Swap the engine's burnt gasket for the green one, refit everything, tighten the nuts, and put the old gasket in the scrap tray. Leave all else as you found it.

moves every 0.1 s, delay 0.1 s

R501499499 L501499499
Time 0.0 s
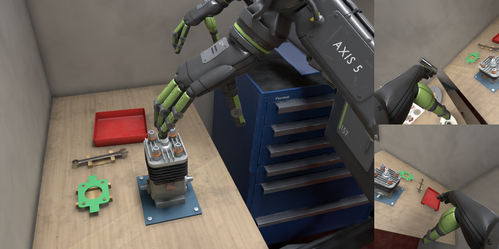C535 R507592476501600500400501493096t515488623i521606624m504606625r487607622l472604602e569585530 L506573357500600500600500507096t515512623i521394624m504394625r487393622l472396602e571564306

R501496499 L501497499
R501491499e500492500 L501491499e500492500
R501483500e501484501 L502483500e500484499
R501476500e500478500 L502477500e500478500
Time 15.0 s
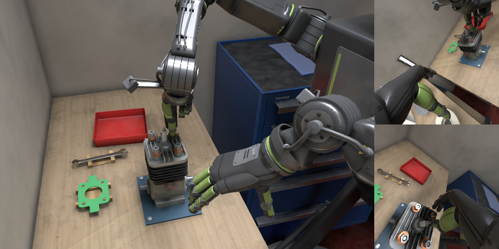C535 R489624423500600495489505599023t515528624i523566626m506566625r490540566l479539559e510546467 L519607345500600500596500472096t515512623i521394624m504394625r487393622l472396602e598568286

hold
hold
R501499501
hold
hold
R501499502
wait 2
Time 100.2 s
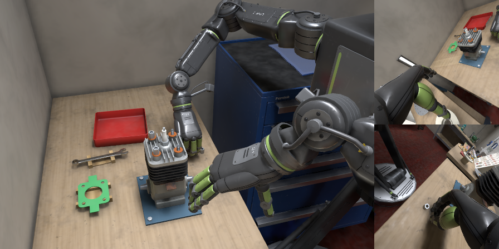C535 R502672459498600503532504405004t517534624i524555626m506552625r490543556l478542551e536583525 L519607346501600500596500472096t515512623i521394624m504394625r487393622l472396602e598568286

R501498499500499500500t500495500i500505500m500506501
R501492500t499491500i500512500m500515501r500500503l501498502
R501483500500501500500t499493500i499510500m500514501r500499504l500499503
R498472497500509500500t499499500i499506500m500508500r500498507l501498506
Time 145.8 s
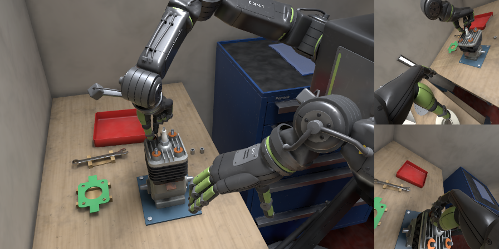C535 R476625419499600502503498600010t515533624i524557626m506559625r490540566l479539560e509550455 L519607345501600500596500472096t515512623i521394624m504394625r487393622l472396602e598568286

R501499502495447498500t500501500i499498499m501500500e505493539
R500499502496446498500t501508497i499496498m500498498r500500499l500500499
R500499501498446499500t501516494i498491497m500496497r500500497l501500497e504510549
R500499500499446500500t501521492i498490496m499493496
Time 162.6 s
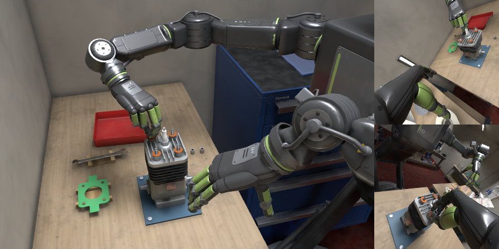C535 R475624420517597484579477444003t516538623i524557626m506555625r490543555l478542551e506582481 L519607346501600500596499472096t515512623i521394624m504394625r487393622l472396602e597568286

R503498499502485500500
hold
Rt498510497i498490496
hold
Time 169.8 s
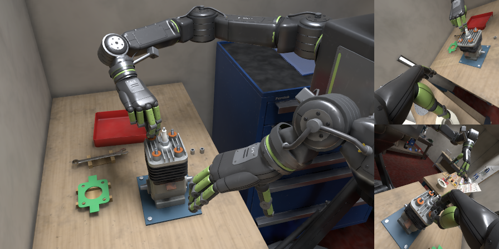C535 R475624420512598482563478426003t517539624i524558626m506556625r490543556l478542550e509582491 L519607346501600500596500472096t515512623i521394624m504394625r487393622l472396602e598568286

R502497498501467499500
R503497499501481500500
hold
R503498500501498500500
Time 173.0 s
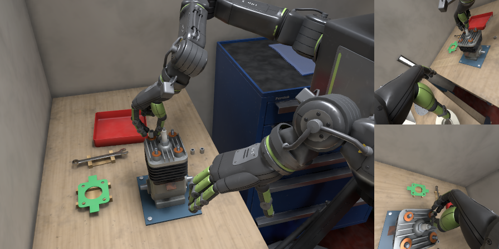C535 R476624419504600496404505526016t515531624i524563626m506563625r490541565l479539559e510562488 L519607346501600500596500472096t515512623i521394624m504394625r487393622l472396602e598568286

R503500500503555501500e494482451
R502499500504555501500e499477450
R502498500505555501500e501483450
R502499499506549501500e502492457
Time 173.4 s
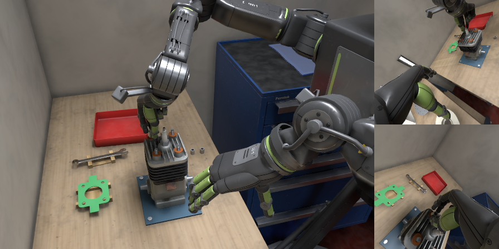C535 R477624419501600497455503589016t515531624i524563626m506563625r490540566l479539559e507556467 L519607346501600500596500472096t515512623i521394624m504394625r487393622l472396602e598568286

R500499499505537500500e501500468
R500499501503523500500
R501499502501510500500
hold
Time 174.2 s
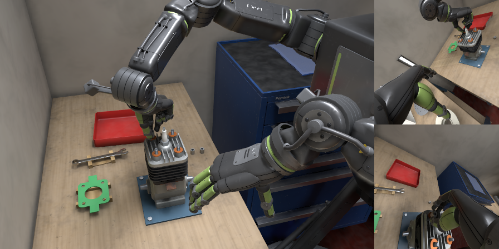C535 R477624419501600504524496597016t515531624i524563626m506563625r490540566l479539559e507554454 L520607346500600500596500472096t515512623i521394624m504394625r487393622l472396602e598568286

R500499501499498500500t500504500i500494499m500495500
R501498501500497500500t500506500i500493500m500494500
R502499501499488501500t500501500i500498500m500494500
R502499502497476501500t500503499m500499499
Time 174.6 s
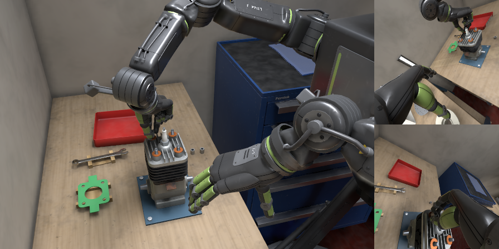C535 R476624419501600504520496598008t515534625i524557626m506558626r490540566l479539559e507554454 L519607345500600500596500472096t515512623i521394624m504394625r487393622l472396602e598568286

R501499502495462500500t501508497i498496498m500498498e504487522
R500499502494451499500t501514495i498493497m500497497r500500497l500500498
R500499502495446498500t501516494i498492496m500494497e507488537
R500499502496446498500t501515495i498492497r500500497l501500497
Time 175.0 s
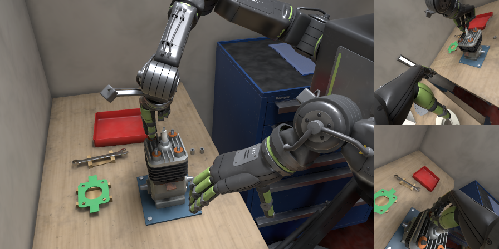C535 R477624419500600498466502594005t515536624i524556626m506556625r490540565l479539559e509549464 L520607345500600500596500472096t515512623i521394624m504394625r487393622l472396602e598568286

R500498501498446498500r500500497
R500498501499446499500l501501498e507513548
R500498500500445501500r500500497l500500498
R500498500500446503500
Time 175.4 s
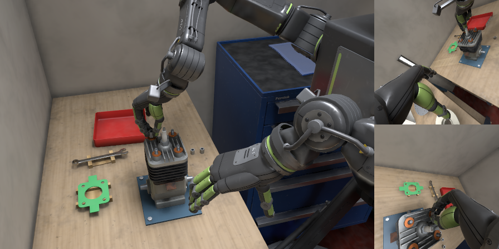C535 R477624419505600496408506538004t515536624i524556626m506556625r490540562l479539556e512550484 L519607346500600500596500472096t515512623i521394624m504394625r487393622l472396602e598568286

R501498500499447504500t500515495m500495498r500501497l500500498
R501498500499448504500
R501498501498455504500r500501498l500501498
R501499501497462504500
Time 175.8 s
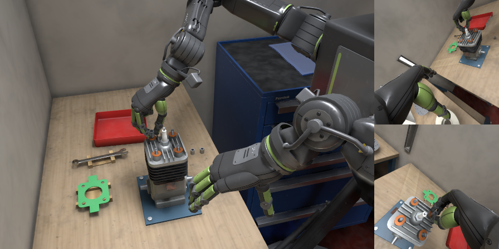C535 R477624420501600499409500459004t515536624i524556626m506555625r490540559l479540553e518557503 L519607346500600500596500472096t515512623i521394624m504394625r487393622l472396602e598568286

R501499501497465504500r500501498l500501498
R501499501497467503500
R500499500496469502500e503518509
R500499500496470502500t501515495r499501499l500501499e499525505
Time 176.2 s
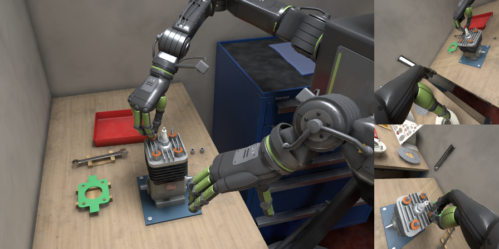C535 R476623420496600494443493418004t516537624i524556626m506555625r490541557l478541551e523563512 L519607346501600500596500472096t515512623i521394624m504394625r487393622l472396602e598568286

R500498501496469502500e495527499
R500498501496466501500e491527493
R499498500496463501500e486527486
R499498500495460500500
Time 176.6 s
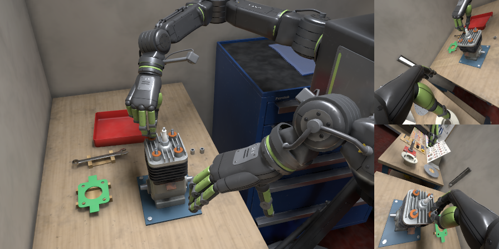C535 R476623420498599486487486402004t516537624i524557626m506555625r490542556l478542551e521574512 L519607346501600500596500472096t515512623i521394624m504394625r487393622l472396602e598568286

R499498500495453499500
R499498499495447498500t499513495i498490496m500494497r500501500
R500498498497444497500
R501498497498447498500e473497425
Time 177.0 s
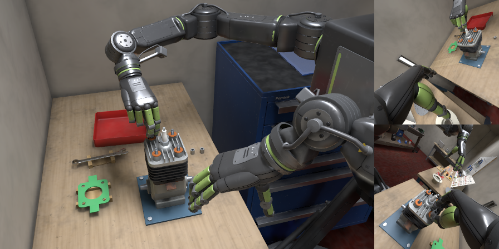C535 R475623420510598482552479417003t517538624i524558626m506556625r490542556l478542551e511582496 L519607346500600500596500472096t515512623i521394624m504394625r487393622l472396602e598568286

R502498497500458499500
R503496498501471499500
R503497500501485499500
hold
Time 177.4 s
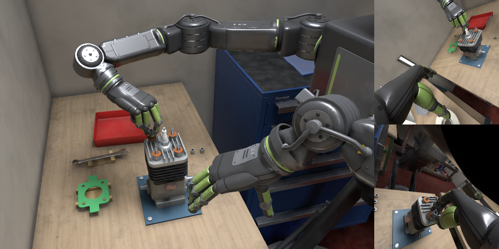C535 R475623419520597489590477463003t516537624i525556626m507555625r490543556l478542550e504581471 L519607346501600500596500472096t515512623i521394624m504394625r487393622l472396602e598568286

hold
hold
R503496500501499500500
R503493500
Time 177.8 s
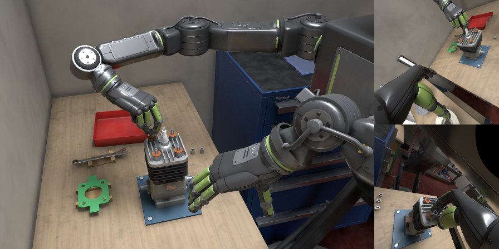C535 R476623419521597490592477467003t516537624i525556626m507555625r490543556l478542550e503581469 L519607346500600500596500472096t515512623i521394624m504394625r487393622l472396602e598568286

R502489500
R502484501
R503477503500502500500
R504474507500505500500e503483512
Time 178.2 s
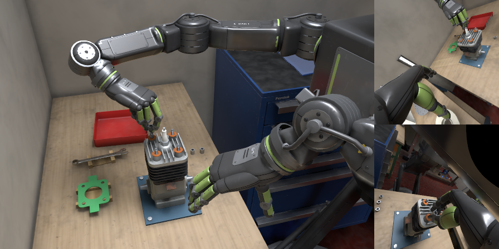C535 R476619419521597491592477468003t516537624i525556625m507555625r490543556l478542550e503578469 L519607346501600500596500472096t515512623i521394624m504394625r487393622l472396602e598568286

R508482522500515500500e509487542
R513492538500527500500
R516504548500533500500
R517515548499534500500
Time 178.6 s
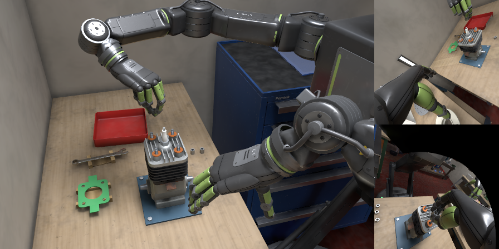C535 R478612428518597487582478447003t516537624i525556625m507555625r490543556l478542550e508573488 L519607345500600500596500472096t515512623i521394624m504394625r487393622l472396602e598568286

R515529539499529499500
R511542529500522499500
R509549522500518500500e525511528
R508551520500516500500
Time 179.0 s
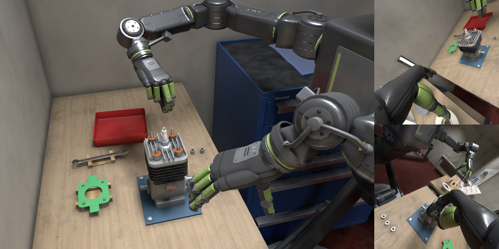C535 R484624446512597480552476418003t516537624i525556625m507555625r490543556l478542550e524579515 L520607346500600500596500472096t515512623i521394624m504394625r487393622l472396602e598568286

R507553516500512500500
R505554512500508500500
R503553507500505501500
R502551504500503501500
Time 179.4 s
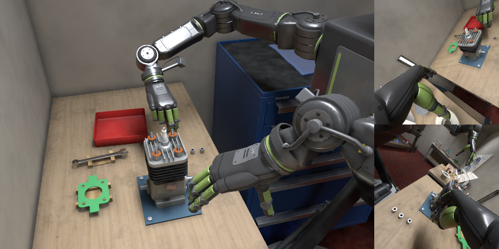C535 R485648453508597478535476409003t516537624i525556625m507555625r490543556l478542550e530584521 L519607346501600500596500472096t515512623i521394624m504394625r487393622l472396602e598568286

R502541501500502500500e492511491
R502530500
R501519500
R502513500
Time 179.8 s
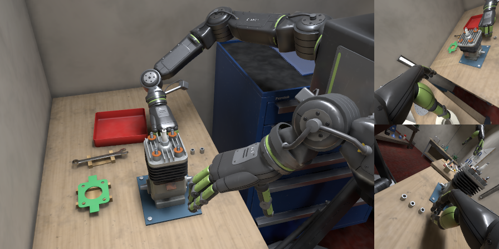C535 R486667454507597478532476408003t516537624i525556625m507555625r490543556l478542550e528589518 L519607346501600500596500472096t515512623i521394624m504394625r487393622l472396602e598568286

R502506499
R501502499
R501501500
hold
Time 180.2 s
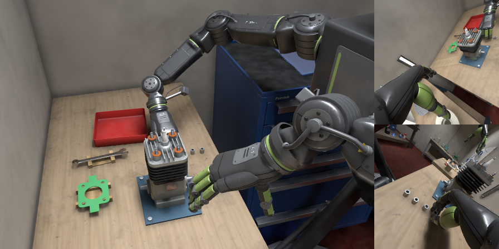C535 R486671454507597478532477408003t516537624i525556626m507555625r490543556l478542550e527591517 L519607346500600500596500472096t515512623i521394624m504394625r487393622l472396602e598568286

hold
R501501500500501500500t500510497i498494498m499496498 L501499500500501500500
Rt500503499i499498499m500498499
Rt500499500i500501500m500501500
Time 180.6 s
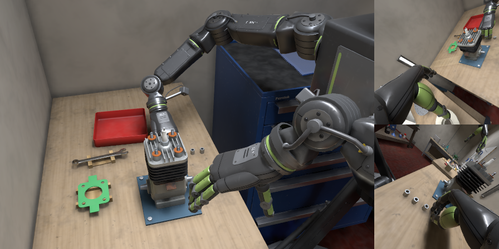C535 R486671454507597478532477408003t516538624i525556626m506556625r490543556l478542550e527591517 L519607346501600500596499472096t515512623i521394624m504394625r487393622l472396602e598568286

R502499499t500496500i500503500m501503500 L500500499500498500500
R502494500500499500500t500494500i500504500m500505500 L497502499500492496500
R501486500501500500500t499481500i500515499m500518499r500498504l501498504 L493505498500485491500
R499477499504507501500t499472500i499529498m500526499r500499504l500499503 L487509497500477485500
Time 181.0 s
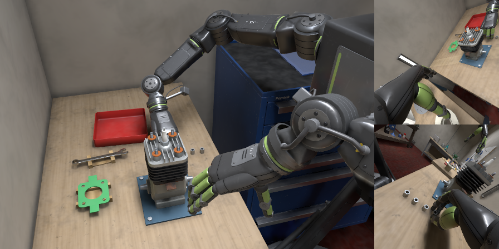C535 R486671454507597478532477408010t516534624i525560626m507559625r490543556l478542550e527591517 L519607346503600500597497476096t515512623i521394624m504394625r487393622l472396602e596567287

R497472498508515501500t499465500i499532500m500534500r500498507l501498506 L484512495500470480500
R496473497511523500500t500467499i499533499m500534500l500499503 L484512495501469480500
R495477496514528500500r500500504l501498503e513482513 L486511495502472483500
R495479495515530500500m500512500r500500502l501499503e509484509 L487511494504473484500
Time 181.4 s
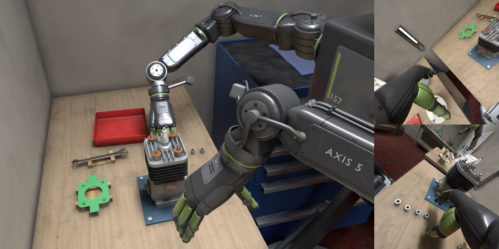C535 R484660454503599487512487402081t515499625i524596626m507595626r490541562l478539556e533585523 L513612344529595508594470516096t515512623i521394624m504394625r487393622l472396602e581564295

R494478494514530498500t500497499r500500502l501500502e503488503 L488511493507473485500e480501516
R493478495514530496500r500500502 L488512493509474485500
R491478495514532494500r500500502l500501501 L487511497510473486500
R490478496514534493500l500500501 L488512503511472487500
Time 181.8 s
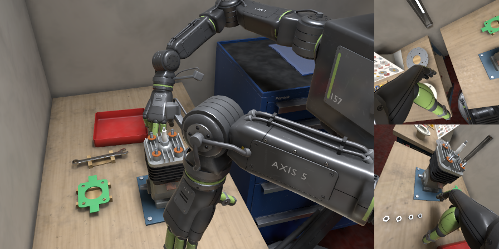C535 R481651453505600508468509406096t516488623i524606624m507607625r490541565l479539558e535579525 L507617343543584533570446546096t515512623i521394624m504394625r487393622l472396602e572566302

R489477497514536490500 L489511516512472488500
R488475496514538487500 L490510533514472489500
R488474497512539485500e474484473 L490508546516471491500
R488474498510540484500e476481471 L490508551517471493500
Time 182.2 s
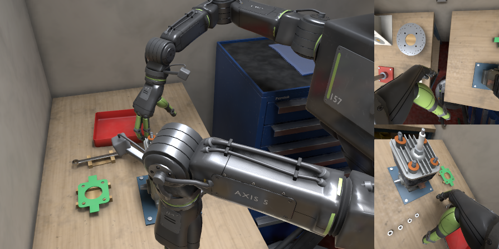C535 R478643452524595519432530433096t516488623i524606624m507607625r490541566l479539559e526575518 L502621349539569561539427557096t515512623i521394624m504394625r487393622l472396602e565572308

R490477498507539482500 L491508551517471495500e496517504
R494482495504539481500 L493509552518471497500e500518500
R498488493501539481500 L493508550517473499500
R502494492498539481500 L494510546516476500500
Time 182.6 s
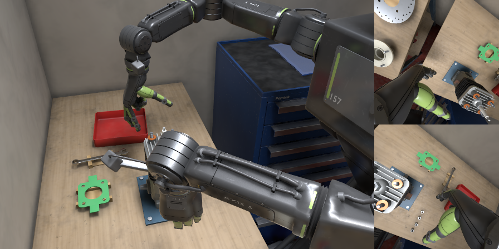C535 R473631450560580501420560491096t516488623i524606624m507607625r490541566l479539559e518568506 L495625376507543590504410543096t515512623i521394624m504394625r487393622l472396602e563580310

R504495491495539481500 L495511538512481501500
R505496491493539482500 L498516526508488501500
R506496491490539484500 L499516517504494501500
R507497492487539486500 L500512510502496501500
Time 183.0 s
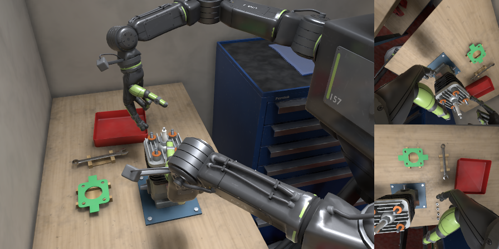C535 R475629444569558457448581527096t516488623i524606624m507607626r490541566l479539559e517571505 L491630393480526594494403525096t515512623i521394624m504394625r487393622l472396602e563588311

R508497491486537488500e518508524 L500506505
R509499489487534489500
R508504487489528492500 L501500499
R507513485493519495500
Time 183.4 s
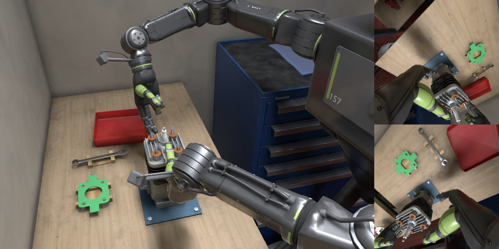C535 R476627439541533415483594528096t516488623i524606624m507607626r490541566l479539559e525575516 L490634396477524594494403523096t515512623i521394624m504394625r487393622l472396602e562591312

R506515486496510498500
R505513489497506499500
R504507493
R503502497500501500500
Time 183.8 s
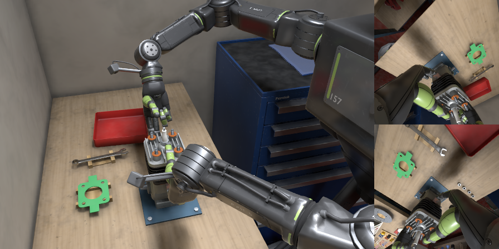C535 R478633433525523406493597522096t516488623i524606624m507607626r490541566l479539559e528578519 L490634396477524594494403523096t515512623i521394624m504394625r487393622l472396602e562591312

hold
R501499500
hold
hold
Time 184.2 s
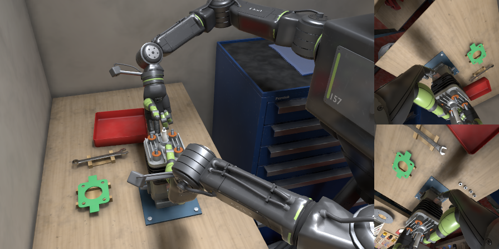C535 R478634432524523406494597522096t516488623i524606624m507607625r490541566l479539559e528578519 L490634396477524594494403524096t515512623i521394624m504394625r487393622l472396602e562591312

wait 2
Li501500500r500508501l500501501
Li502500500m501500500r500538496l502520507
Lm502500500r502563471l505552499
Li502500500r502555450l507563472
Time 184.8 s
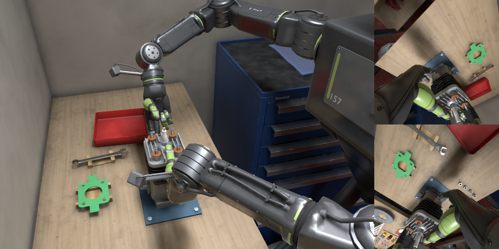C535 R478634432524523406494597522096t516488623i524606624m507607626r490541566l479539559e528578519 L490634396477524594494403524096t515512623i522395624m504394625r487417621l473407607e562591312

Lr502528451l505543452
Lr501506472
Ll500500481
Lr500499497
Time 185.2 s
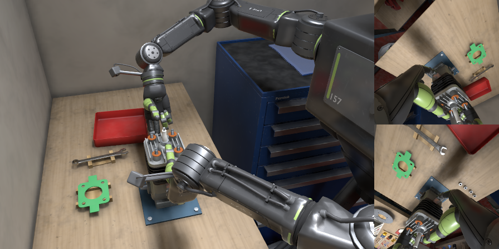C535 R478634432524523406494597522096t516488623i524606624m507607626r490541566l479539559e528578519 L490634396477524594494403524096t515512623i524395624m506394625r490460569l478461563e562591312

Lr500500498l501500498
hold
Lr500500499
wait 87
R502499496 L500499503
R503500491 L499500507
R505501487 L498501512501500501500
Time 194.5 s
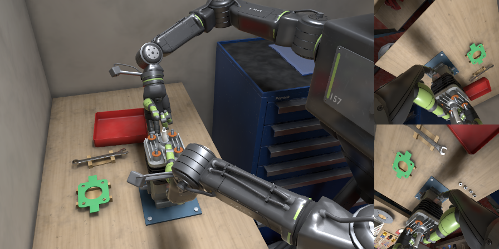C535 R478634432524523406494597522096t516488623i524606624m507607626r490541566l479539559e527578518 L490634396477524594494403524096t515512623i524395624m506394625r490460566l479461560e562591313

R505501485 L497501514
R505500487 L497500512500499500500
R504499490 L498499509500499500500
R503499492 L499499506e496498506
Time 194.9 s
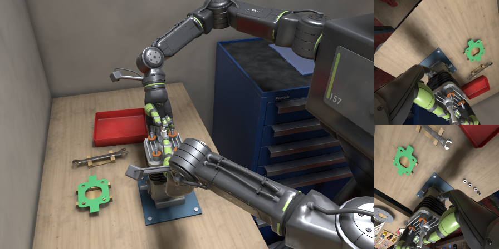C535 R479634426524523406494597522096t516488623i524606624m507607626r490541566l479539559e525578517 L488635402476524594494403523096t515512623i524395624m506394625r490460566l479461560e559592317

R503499495 L500499504e496496505
R502499497 Le498499503
hold
Rm499501499
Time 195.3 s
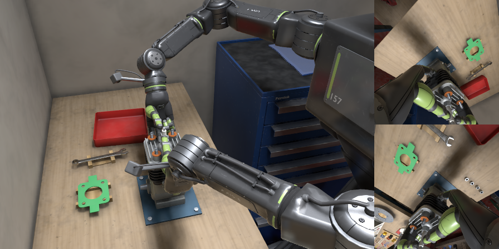C535 R480634424524523406493597523096t516488623i524606624m507606626r490541566l479539559e525578516 L488635404476524594494403523096t515512623i524394624m506394625r490460566l479461560e558591318

Lm501499500
Rt499510501i500495501m500496499 Lt500495501i500504501m501505500
R501499500498500500500m500495500 L502499500502500501500
R501499500497500500500t500509501i500501500m500494500 Li500503501m500505500
R501498500497500500500t500507501m500499501 L501498499503500501500t500493500m500506500
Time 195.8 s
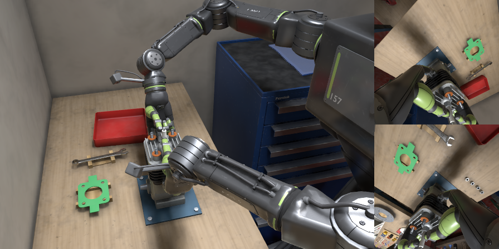C535 R480635424524522405494598521091t515496624i524603625m506602625r490541566l479539559e525578516 L488635403476523594494403522096t515508624i524396625m507397625r490460566l479461560e559591318

R501497501497500500500t500507501 L501497499504500501500m500501500
R501498501497500499500t500506500 L501497499504500501500t500494500
R501499500498500499500t500504500m500499500 L502498499503500501500t500494500
R502499500498500499500t500504500m501500500 L502498499503500501500t500493501
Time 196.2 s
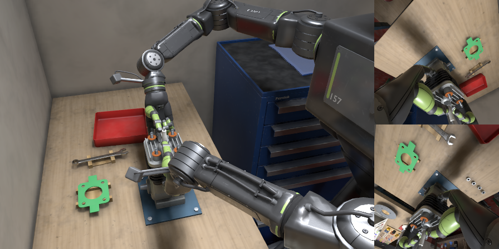C535 R480634425524518405495598517086t515504625i524606624m506604625r490541566l479539559e525579516 L488635403476519595495402518090t515501624i524395625m506396625r490460566l479461560e560593317

R502498500497500500500t500506500 L502498499503500501500t500493501
R501498501497500500500t500507500 L502498499503500501500t500493500
R501499501497500500500t500507500 L502498499503500501500
R501499501497500499500t500508500 L502499499503500501500t500495500
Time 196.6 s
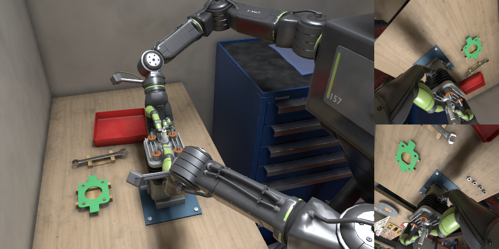C535 R480634425524514404495599514080t515510625i524606624m506604625r490541566l479539559e526580517 L488635402475515596496401515082t515492625i524395624m507396625r490460566l479461560e561595316

R501499500497500499500t500508500 L501499499503500501500t500492500
R501499500498500500500t500508500 L501499499503500501500t500492500
R501499500498500500500t500507500 L502499499503500501500t500492500
R501499500498500500500t500505500 Lt500494500
